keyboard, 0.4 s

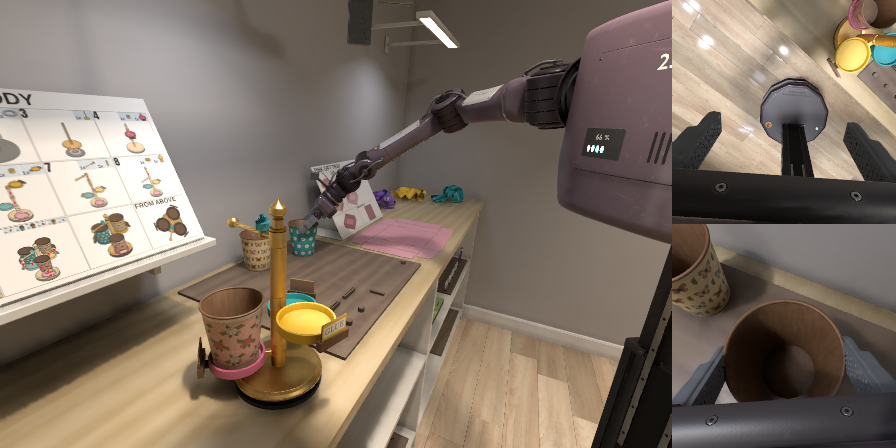R -92 337 1079, -67 74 -2, -3 0 100, 95. L 25 -77 287, 0 100 0, -12 0 99, 110. Base. Camera 443, 1 29 96, 100 -4 0

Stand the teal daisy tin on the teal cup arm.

R> r6 x10
